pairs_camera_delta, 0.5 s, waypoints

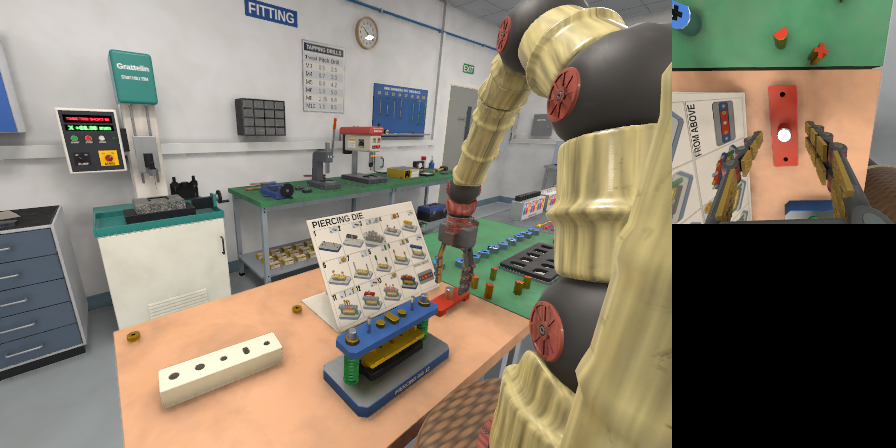R 340 171 892, -1 96 29, 63 23 -74, 68. Base. Camera 496, 1 -96 -29

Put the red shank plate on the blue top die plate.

position x=-4 y=+43 z=+10 rotation rx=+0.0 ry=-0.5 rz=-0.1 | base forward=+0 left=+0 turn_left=+0.0
